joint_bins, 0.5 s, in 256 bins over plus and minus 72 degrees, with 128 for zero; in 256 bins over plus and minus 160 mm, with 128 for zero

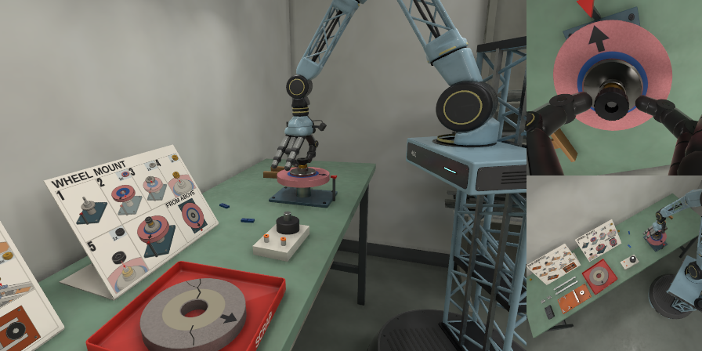R joints 41 23 13 125 -10 33 -67, 504 -256 146, -1 -1 -100, 69 73 -1, 56, tips 0 -41 164, 30 125 157, 0 39 166, -30 125 157. Torso joints 556. Camera 636 943 439, 2 -96 -27, -100 0 -6

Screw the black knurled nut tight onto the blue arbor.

150 131 154 128 109 131 51 94 128 128 128 128 128 128 128 128 128 128 128 128 128
